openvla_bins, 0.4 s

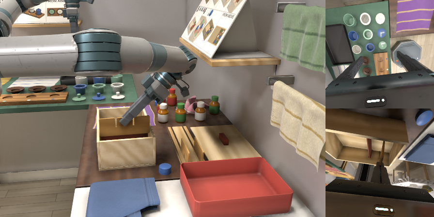R -120 38 1026, -70 71 13, 19 35 -92, 3. L -409 -304 1546, 0 94 35, 19 34 -92, 128. Base. Camera 532, 0 -94 -35

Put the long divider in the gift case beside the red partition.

128 136 131 128 128 128 0 128 128 128 128 128 128 255 128 128 128
